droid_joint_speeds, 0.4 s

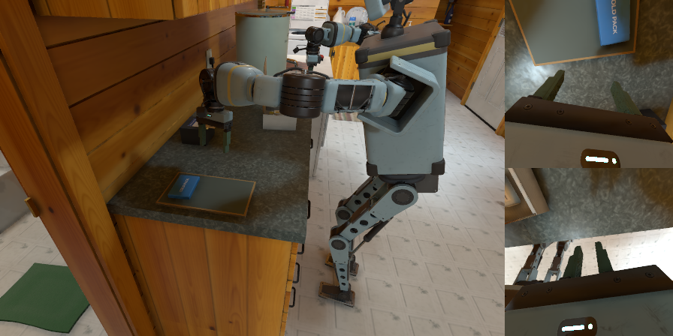R joints 129 69 -105 118 100 -92 30, 401 -344 151, -1 0 -100, 31 -95 0, 24. L joints 126 57 -113 85 94 -87 107, 526 443 116, 0 14 -99, 99 -14 -2, 86. Torso joints 473. Base. Camera 96 1127 564, 32 -76 -56, -92 -40 1

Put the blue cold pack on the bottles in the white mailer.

[-0.01, 0.00, 0.00, 0.00, 0.00, 0.00, 0.00, 0.78, -0.23, -0.27, -0.05, -1.22, 0.16, 0.04, -0.18, 0.14, 0.001, 0.000, 0.000, 0.000]
